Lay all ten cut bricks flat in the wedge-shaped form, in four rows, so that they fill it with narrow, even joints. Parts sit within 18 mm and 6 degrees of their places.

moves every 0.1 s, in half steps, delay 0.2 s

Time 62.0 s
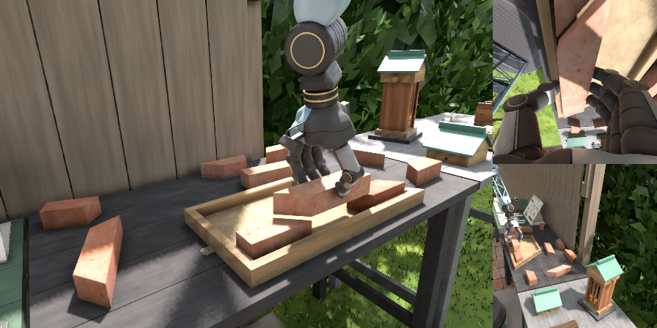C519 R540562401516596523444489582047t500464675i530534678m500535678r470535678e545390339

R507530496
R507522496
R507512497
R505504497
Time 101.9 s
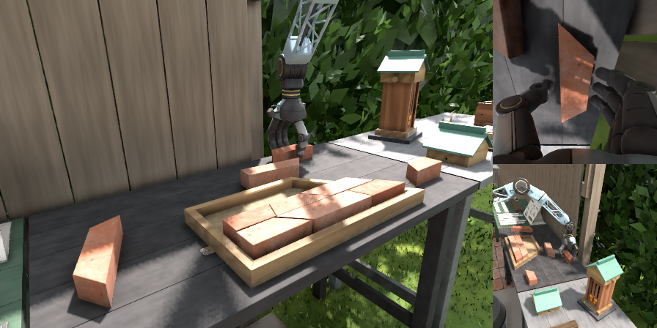C519 R536577521498600502442497582071t500449676i530544678m500543678r470543678e561439428

Rt500505500i500495500m500495500r500495500
Rt500505500i500495500m500495500r500495500
Rt500505500i500495500m500495500r500495500
Rt500505500i500494500m500499500r500499500
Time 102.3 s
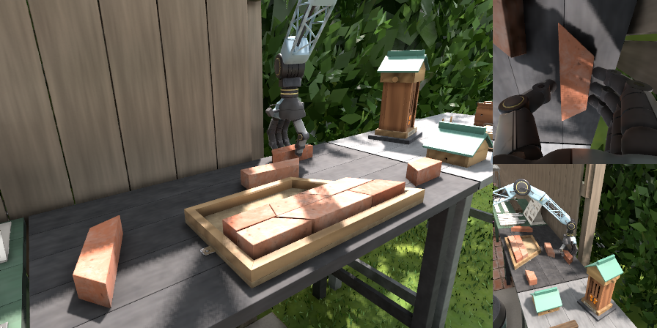C519 R536576521501600500442500582061t500454676i530538678m500538678r470538678e560441429

Rt500505500i500500499m500501500
Rt500505500r500501500
Rt500506500i500501500
Rt500506500
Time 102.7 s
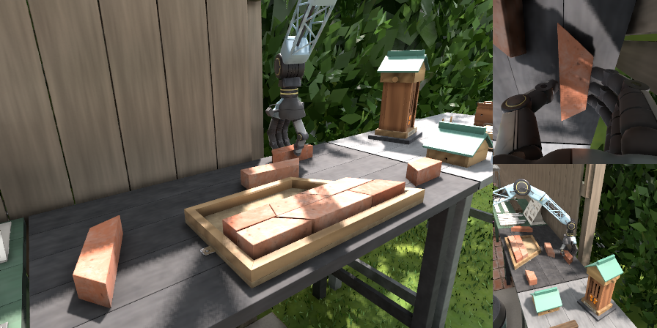C519 R536576521500600500442500582053t500460676i530536678m500537678r470536679e560441429

Rt500505499i500497500m500496499r500496499
Rt500516496i500490498m500490498r500489498
Rt500527490i500484496m500483496r500483496
Rt500531488i500483495m500482495r500482495
Rt500532488i500482495m500482495r500481495
Rm500482496
R500496500
R500476500
R500448498
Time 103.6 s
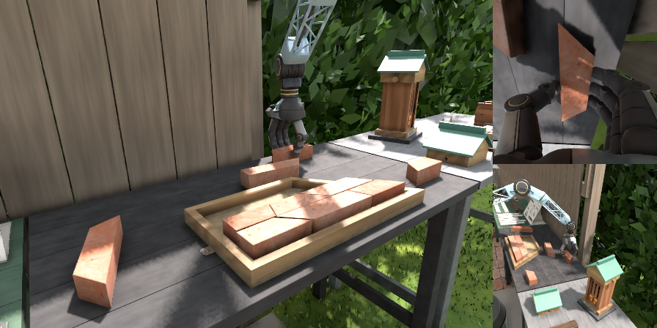C519 R536576521500600500442500582047t500464676i530535678m500535678r470535678e560441429

R500408492
R499380479498500500500
R500398440493500496500
R503436400490500491500
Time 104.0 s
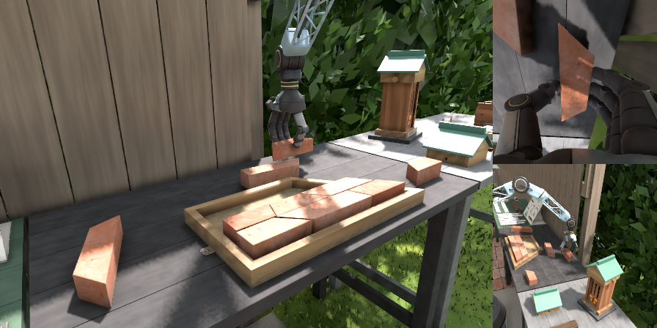C519 R536567520500600500442500582047t500464676i530535678m500535678r470535678e561435426

R502470377488500491500
R503482371490500491500
R506490370490502491500
R504492367488502491500
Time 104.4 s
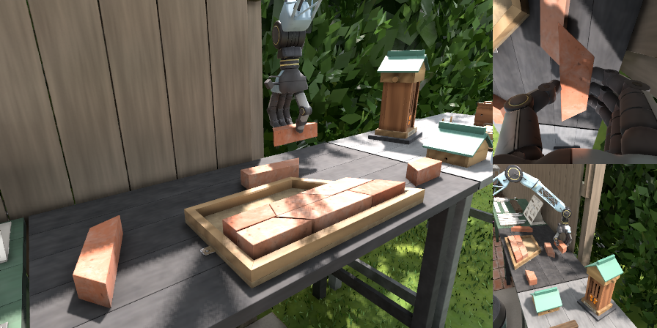C519 R536552502504600495442507581047t500464676i530535678m500535678r470535678e561419413

R502490367486500491500
R504490369488500491500
R504494369488502491500
R504500369488502491500
